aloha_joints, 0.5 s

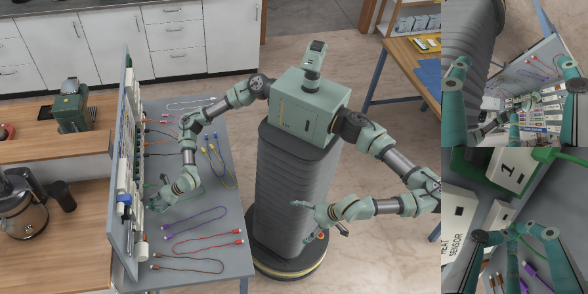R joints 50 43 -74 88 38 -96 -51, 612 -409 81, 56 -55 -62, -44 44 -78, 5, tips 0 -4 140, 14 3 144, -13 3 145. L joints 95 71 -96 122 -88 76 52, 384 231 285, -2 -53 -85, 88 39 -27, 142, tips 0 82 147, 71 -41 147, -71 -41 147. Torso joints 482. Base. Camera 1120 437 1491, -51 -43 -74, -61 79 -4
[1.657, 1.242, -1.673, 2.136, -1.538, 1.333, 0.907, 1.00, 0.000, 0.082, 0.147, 0.071, -0.041, 0.147, -0.071, -0.041, 0.147, 0.865, 0.754, -1.285, 1.530, 0.656, -1.674, -0.894, 0.04, 0.000, -0.004, 0.140, 0.014, 0.003, 0.144, -0.013, 0.003, 0.145, 0.482, 0.000, 0.000, 0.000]

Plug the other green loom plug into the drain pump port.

[1.657, 1.242, -1.673, 2.136, -1.538, 1.333, 0.907, 1.00, 0.000, 0.082, 0.147, 0.071, -0.041, 0.147, -0.071, -0.041, 0.147, 0.876, 0.752, -1.283, 1.501, 0.663, -1.647, -0.914, 0.12, 0.000, 0.006, 0.134, -0.020, -0.007, 0.118, 0.021, -0.007, 0.119, 0.482, 0.000, 0.000, 0.000]
